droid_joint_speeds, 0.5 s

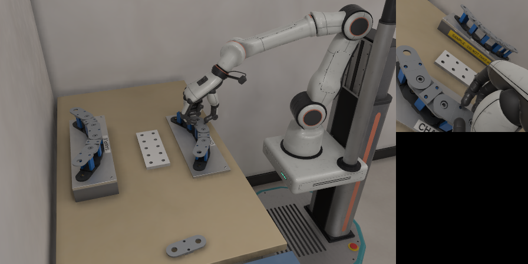R joints 12 -23 132 5 41 -35, 486 -37 78, 1 1 -100, 100 3 1, 13, tips 24 42 155, 25 90 157, 9 62 105, -14 57 93, -30 55 84. Torso joints 354. Base. Camera 809 1116 828, -22 -81 -55, -96 27 0

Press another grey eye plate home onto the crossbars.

[0.00, 0.00, 0.00, 0.00, 0.00, 0.00, 0.95, 0.000, 0.002, 0.000, 0.000, -0.008, 0.000, 0.000, 0.001, 0.000, 0.000, 0.000, 0.003, 0.000, 0.002, 0.003, 0.000, 0.000, 0.000, 0.000]
